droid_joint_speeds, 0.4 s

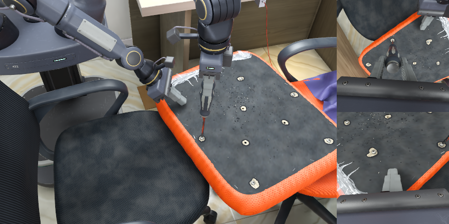R joints -51 88 9 64 110 -7 46, 390 410 653, 25 64 -73, 93 -36 0, 0. L joints 25 35 11 64 -26 77 57, 536 431 861, 0 0 -100, -92 39 0, 35. Torso joints 373. Camera 1096 192 1470, -63 16 -76, 24 97 0

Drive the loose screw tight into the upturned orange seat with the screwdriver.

[0.00, 0.00, 0.00, 0.00, 0.00, 0.00, 0.00, 1.00, 0.18, 0.02, 0.31, 0.02, -0.18, 0.03, -1.94, 0.77, 0.000]
